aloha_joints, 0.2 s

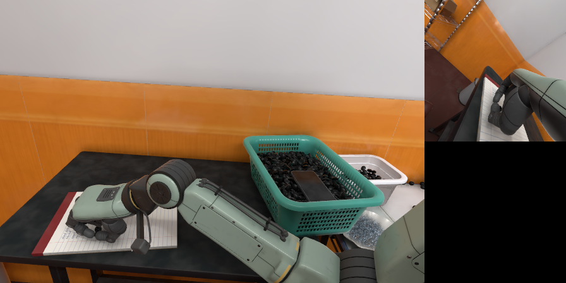R joints -68 14 97 6 -56 -23, 293 615 17, 24 27 -93, 4 96 29, 0, tips 22 44 129, 25 65 131, 8 53 78, -13 51 70. Torso joints 546. Camera -137 355 470, 90 3 -43, 5 -100 5
[-1.195, 0.241, 1.690, 0.106, -0.972, -0.398, 0.00, 0.022, 0.044, 0.129, 0.025, 0.065, 0.131, 0.008, 0.053, 0.078, -0.013, 0.051, 0.070, 0.546]

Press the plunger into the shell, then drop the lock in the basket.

[-1.237, 0.314, 1.645, -0.034, -1.123, -0.292, 0.00, 0.023, 0.048, 0.127, 0.026, 0.061, 0.128, 0.008, 0.053, 0.078, -0.013, 0.051, 0.070, 0.546]
